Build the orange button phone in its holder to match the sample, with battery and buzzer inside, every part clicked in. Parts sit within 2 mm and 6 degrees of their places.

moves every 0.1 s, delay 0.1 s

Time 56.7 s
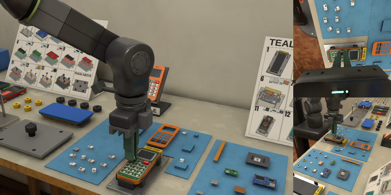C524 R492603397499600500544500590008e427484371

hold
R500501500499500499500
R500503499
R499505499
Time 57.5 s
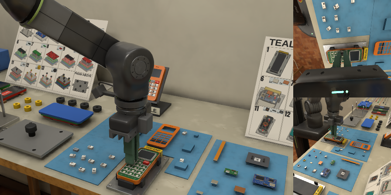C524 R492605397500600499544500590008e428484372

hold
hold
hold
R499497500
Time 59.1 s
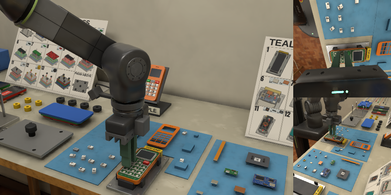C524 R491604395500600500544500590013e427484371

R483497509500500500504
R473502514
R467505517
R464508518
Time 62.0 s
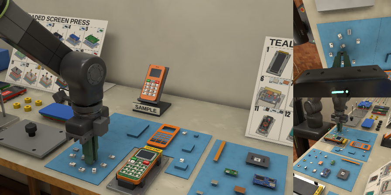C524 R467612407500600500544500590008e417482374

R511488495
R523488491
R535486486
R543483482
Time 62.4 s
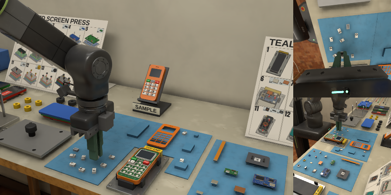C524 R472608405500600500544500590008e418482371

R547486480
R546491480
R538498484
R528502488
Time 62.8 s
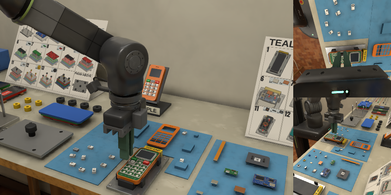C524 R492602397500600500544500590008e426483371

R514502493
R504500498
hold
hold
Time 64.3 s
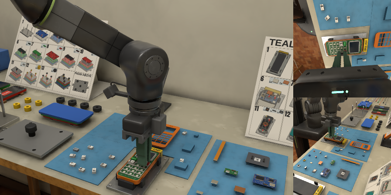C524 R499604394500600500544500590008e432485372

R500503500
R500501500500500500505
hold
hold
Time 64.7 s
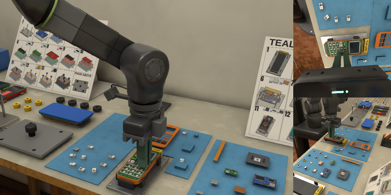C524 R499605394500600500544500590008e433486372

hold
hold
R499497499
R498495498
R496496495
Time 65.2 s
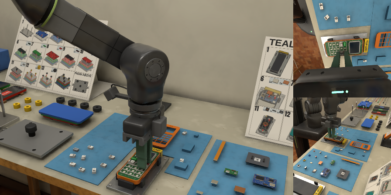C524 R499604394500600500544500590013e432485372

R494500492
R496505494
R498508497
R499506499
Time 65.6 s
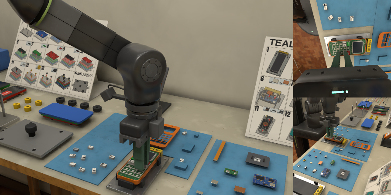C524 R498605391500600500544500590013e431485371

R499505499500500500500
hold
hold
R499498499
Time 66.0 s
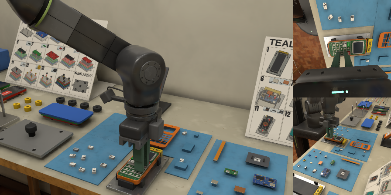C524 R498605391501600501544499590013e431485371

R498492500499498501500
R490492501499488500500
R480496503500476500509
R470500505500464500500
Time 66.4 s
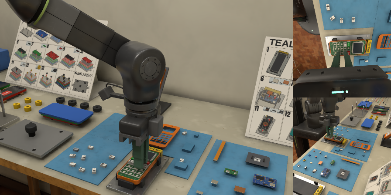C524 R496603391500600500537500593013e429484370

R463502507500455500500
R459504508500451500500
R459506507500450500500
R459508507500450500500
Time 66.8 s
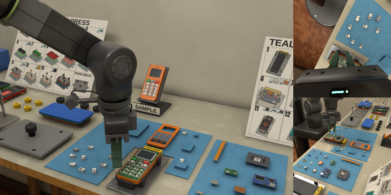C524 R481604394500600500474500597022e420481368

R461509507500452500500
R468509506500460501500
R476507504500470501500
R487504502500484500500
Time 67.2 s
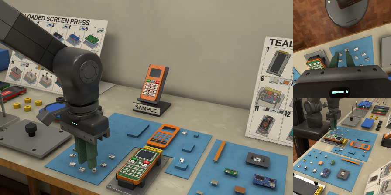C524 R465608397501600500418501557022e412480366

R496501500501495500500
R500500500
hold
hold
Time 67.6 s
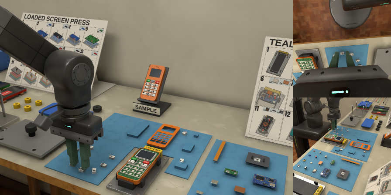C524 R462609398500600500410500544022e411480365

hold
hold
R500500500
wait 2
R500506500
R500511500499500500500
R500509500
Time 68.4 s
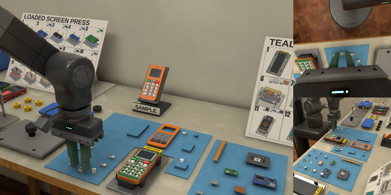C524 R462611398500600500410500544022e412480366

hold
R499500499
R499500499500500500489
hold
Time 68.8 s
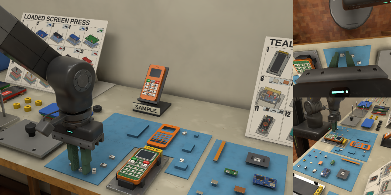C524 R462612398500600500410500544022e414481368

hold
hold
hold
hold
R500499500500500500493
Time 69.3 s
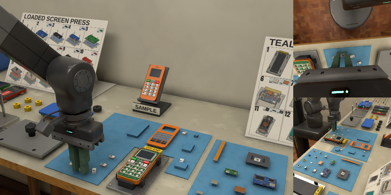C524 R462613398500600500410500544013e414481368

R500495500500500500493
R501490500500500500494
R509489498
R519489497
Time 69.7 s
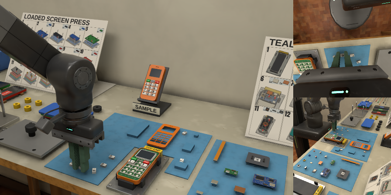C524 R463610398500600500410500544013e413480366

R530489496
R538488495
R541488494
R540489494
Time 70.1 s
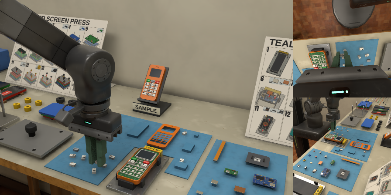C524 R475605396500600500410500544013e417481367

R533494495
R524499496
R512500498
hold
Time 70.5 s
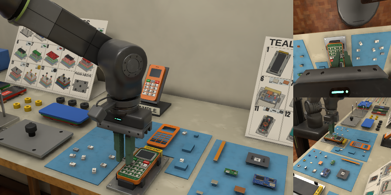C524 R489603394500600500410500544013e425483369

hold
hold
hold
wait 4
R499501499501499500500
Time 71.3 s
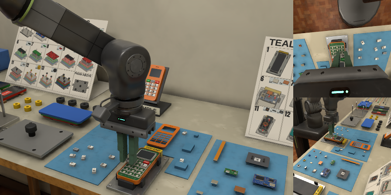C524 R490603394500600499410500544013e425483369

R499504499
R499509500
R499513500
R500509500
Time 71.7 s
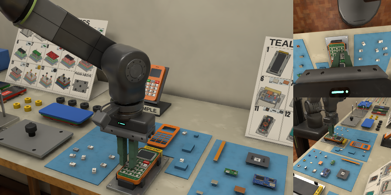C524 R490606393500600500410500544013e426483370

hold
hold
R499503500499500500515
R499502500499500500505
R499501500
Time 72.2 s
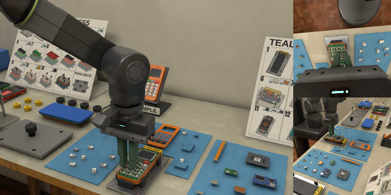C524 R490606394500600500410500543013e427484371

hold
hold
R500500500
R500495500
R501489501
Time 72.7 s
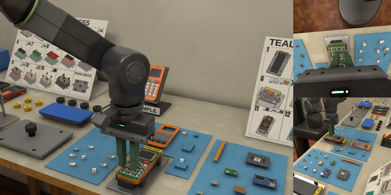C524 R490606394500600500410500543018e427484370

R506490508500502500500
R513495518500503500496
R521498528500504500500
R526498535500506500500
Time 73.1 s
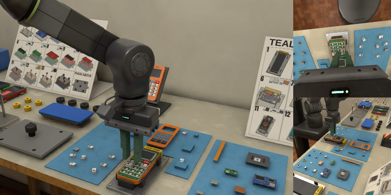C524 R493603397500600500411500546018e428484372

R528500537500506500500
R529501537501506500500
R529502538501506500500
R528503538500506499500
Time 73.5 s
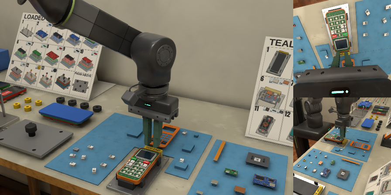C524 R506603413500600500415500553014e438490382

R528505537500506499500
R528506537501506500500
R529508537501506500500
R528509535500506499500
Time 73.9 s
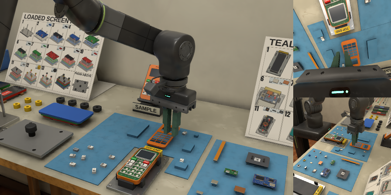C524 R519605430499600500421500561014e449499393

R522508529500505499500
R516506522501504500500
R508503512
hold
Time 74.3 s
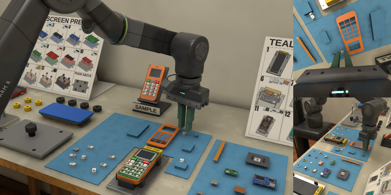C524 R529609443499600500426500567014e457510402

hold
R499498499500500499500
hold
hold
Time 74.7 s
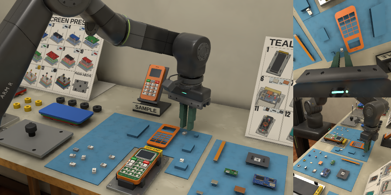C524 R530609444500600500426500567014e457510402

R499505499500499500500
R499510499500498500500
R499508500
R499502500500500500494
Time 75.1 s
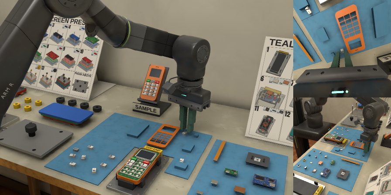C524 R530612444500600500425500566014e458511403

hold
hold
hold
R499499500501500500497
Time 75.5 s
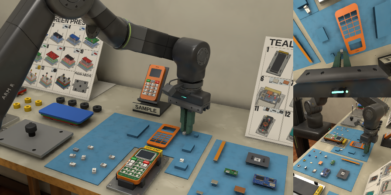C524 R530612444500600500425500566008e458512403

R498495500
R497490498500498499500
R493489490500490499504
R487490481500481500500
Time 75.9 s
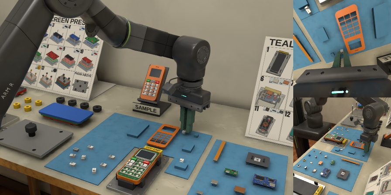C524 R530611444500600500424500565008e457510402

R481490471500472500500
R476488464499465500500
R474488461499461500500
R474490460500461500500
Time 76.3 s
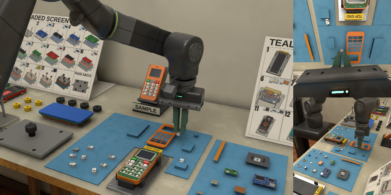C524 R522606432500600500405500530008e451501394

R473493461500461500500
R473494461499460500500
R474495461499460500500
R474496461500461500500
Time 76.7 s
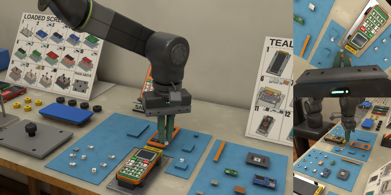C524 R511603415500600500404500471008e441492383

R474497461500461500500
R475499462499462500500
R479500468499468500500
R484501477500476500500
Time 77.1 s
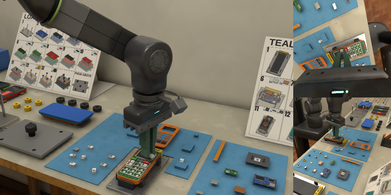C524 R500602398500600500437500422008e432486373

R491500488500487500500
hold
hold
hold
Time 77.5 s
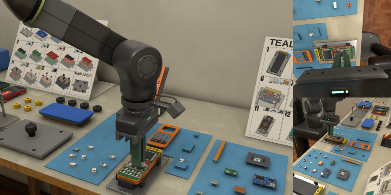C524 R496602392500600500456500410008e429484370

R499502500
R499504500
R500504500
R500504500
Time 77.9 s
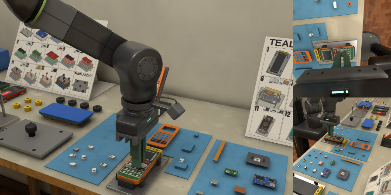C524 R496604392500600500456500410008e430484370

R499503500
R499501500500500500514
R499500500500500500505
hold
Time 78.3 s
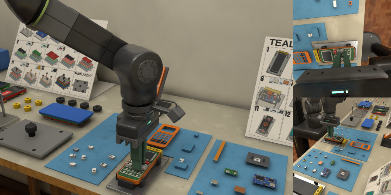C524 R496605392500600500456500410008e430485371

hold
R500499500
R502497498
R505495496
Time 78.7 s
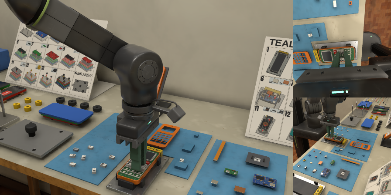C524 R496605392500600500456500410013e430485371

R502496493
R497500491
R495505493
R498508497
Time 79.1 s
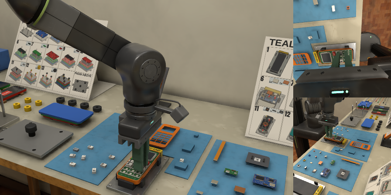C524 R497604389500600500456500410013e430484369

R499506500
hold
R499505500
hold
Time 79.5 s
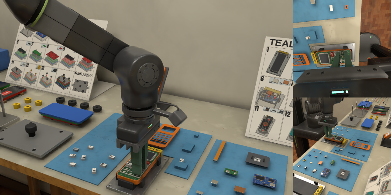C524 R497605389500600501456501410013e431484370

R499504500
R499498500
R500493501499502500500
R506492506499510500500
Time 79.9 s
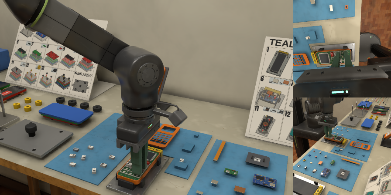C524 R497605389500600501456501410013e430484369

R513496511500521500504
R521499517500533500500
R526500521500541500500
R528502523500544500500
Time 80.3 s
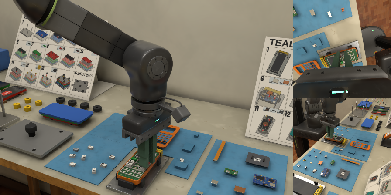C524 R502603393500600500431500428013e434486372

R528504523500545500500
R529508523500545500500
R527511522501544499500
R522511519501537499500
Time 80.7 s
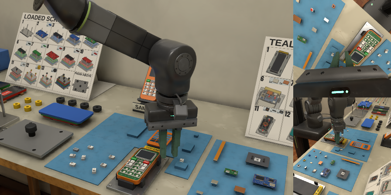C524 R515605403499600500401499487017e445492379

R516508514500527500500
R508505507500515500500
hold
hold
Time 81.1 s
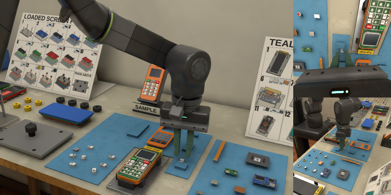C524 R523609410499600500404500529017e452497384

R499498500
R500500500
R499505500
R498509499
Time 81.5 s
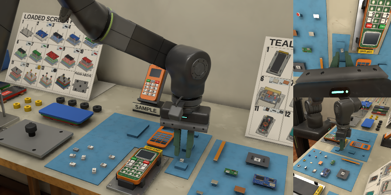C524 R523609410500600500404500529017e452498384

R498507500
R499502500500500499491
hold
hold
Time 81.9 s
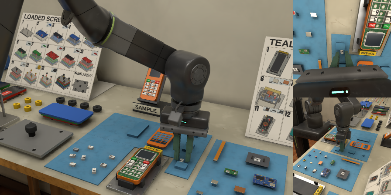C524 R523612410500600500404500529017e453498385

hold
hold
R499500499500500500497
R499498499
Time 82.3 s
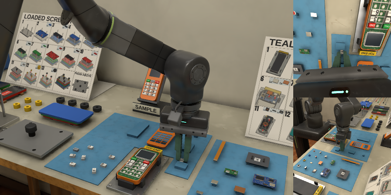C524 R523612410500600500404500529008e453498385

R499492500
R497487499500502500504
R492487496500510500500
R486489492500521500500
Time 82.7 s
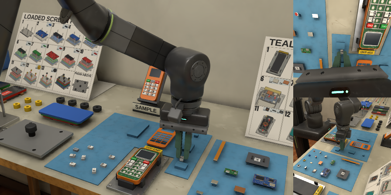C524 R523610410500600500405500530008e451497384

R478489488500532500500
R472487485500540500500
R470488483500543500500
R470491483500544500500
